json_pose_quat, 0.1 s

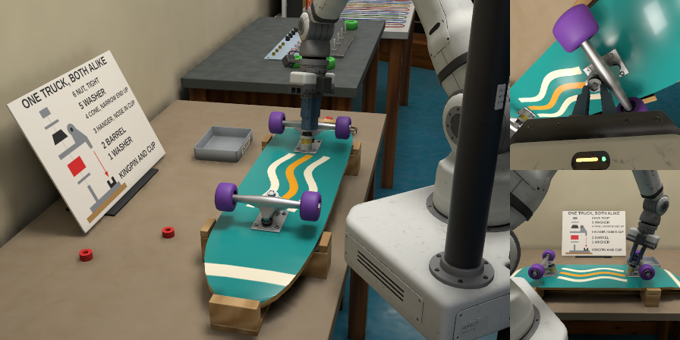R 555 53 956, -19 17 -97, 32 -92 -23, 17. Base. Camera -651 718 1489, 83 -36 -43, -41 -91 -3
{"arm": {"position": [0.555, 0.053, 0.956], "rotation": [0.102, -0.976, -0.172, 0.081], "gripper": 0.017}, "base": [0.000, 0.000, 0.000]}

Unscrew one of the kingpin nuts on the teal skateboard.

{"arm": {"position": [0.556, 0.053, 0.955], "rotation": [0.100, -0.977, -0.169, 0.079], "gripper": 0.028}}
